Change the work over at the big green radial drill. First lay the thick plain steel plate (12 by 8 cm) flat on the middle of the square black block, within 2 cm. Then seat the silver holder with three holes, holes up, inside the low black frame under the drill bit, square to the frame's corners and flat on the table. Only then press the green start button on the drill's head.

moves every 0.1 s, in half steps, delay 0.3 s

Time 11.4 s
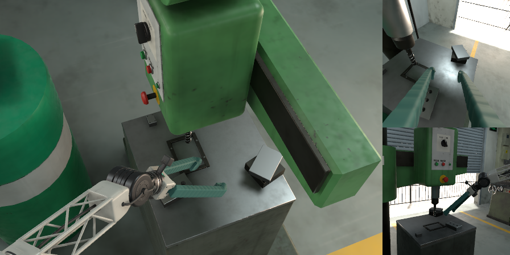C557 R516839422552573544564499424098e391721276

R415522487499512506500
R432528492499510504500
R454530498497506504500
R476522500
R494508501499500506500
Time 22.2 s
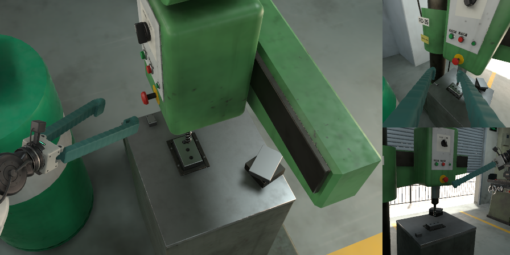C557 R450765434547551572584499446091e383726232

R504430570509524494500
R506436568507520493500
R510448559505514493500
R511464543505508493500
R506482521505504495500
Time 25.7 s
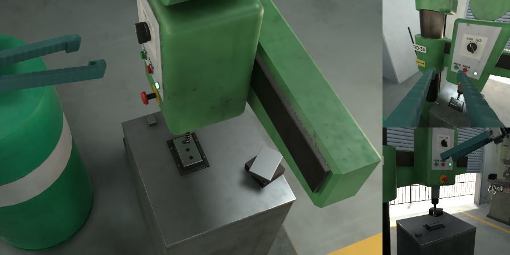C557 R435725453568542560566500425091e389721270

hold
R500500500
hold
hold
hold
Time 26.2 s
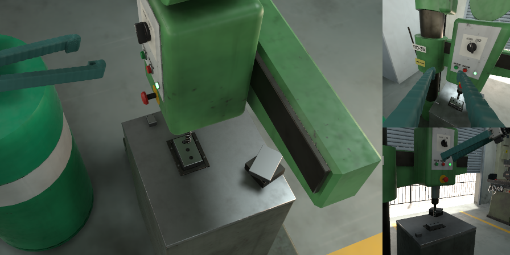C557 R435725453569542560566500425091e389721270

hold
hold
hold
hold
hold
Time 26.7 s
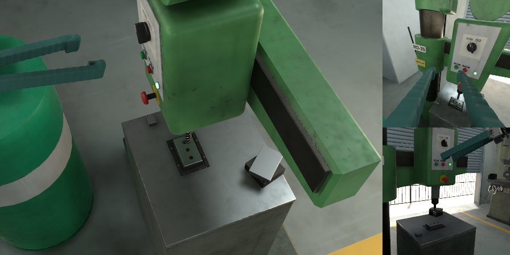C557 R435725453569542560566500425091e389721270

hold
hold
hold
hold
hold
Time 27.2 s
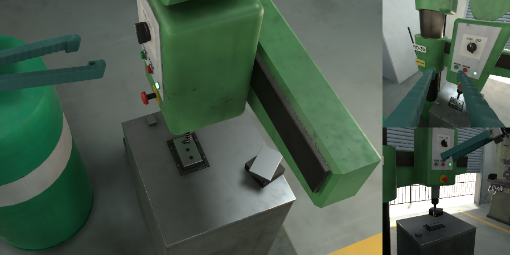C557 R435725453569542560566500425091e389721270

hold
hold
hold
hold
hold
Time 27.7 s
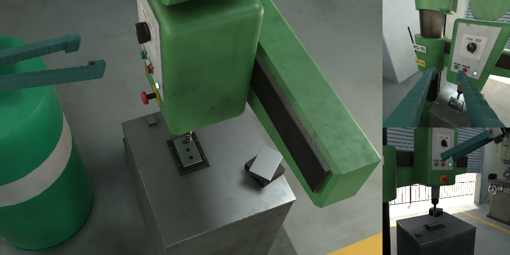C557 R435725453569542560566500425091e389721270

hold
hold
hold
hold
hold
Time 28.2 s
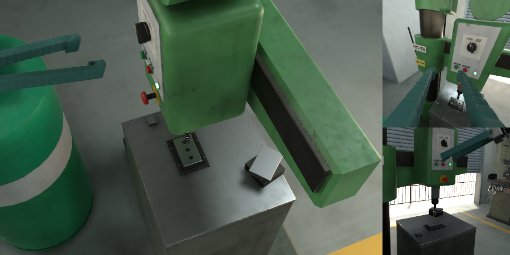C557 R435725453569542560566500425091e389721270

hold
hold
hold
hold
hold
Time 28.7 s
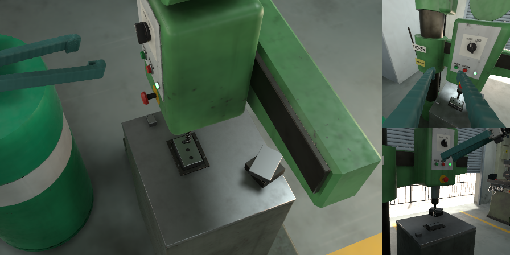C557 R435725453569542560566500425091e389721270

hold
hold
hold
hold
hold
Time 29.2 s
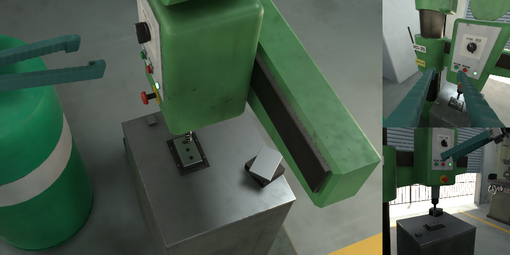C557 R435725453569542560566500425091e389721270

hold
hold
hold
hold
hold
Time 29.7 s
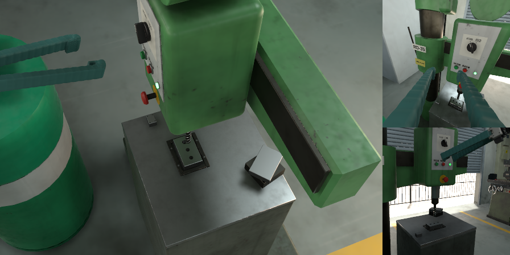C557 R435725453569542560566500425091e389721270

hold
hold
hold
hold
hold
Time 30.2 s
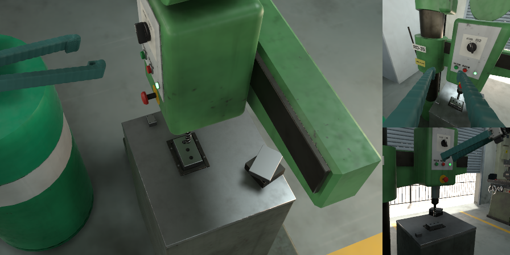C557 R435725453569542560566500425091e389721270

done
